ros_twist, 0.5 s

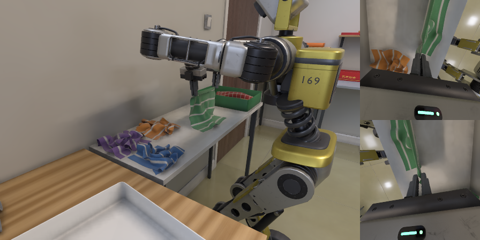R 408 -242 167, -1 19 -98, 100 4 0, 9. L 401 -32 168, 1 -19 -98, -100 -3 0, 2. Base. Camera -150 805 413, 57 -75 -35, -79 -61 1

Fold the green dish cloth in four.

right_twist: {linear: {x: 0.075, y: 0.002, z: -0.059}, angular: {x: 0.00, y: 0.00, z: 0.00}}
right_gripper: {position: 0.004}
left_twist: {linear: {x: 0.074, y: 0.003, z: -0.060}, angular: {x: 0.00, y: 0.00, z: 0.00}}
left_gripper: {position: 0.000}
cmd_vel: {linear: {x: 0.000, y: 0.000}, angular: {z: 0.000}}
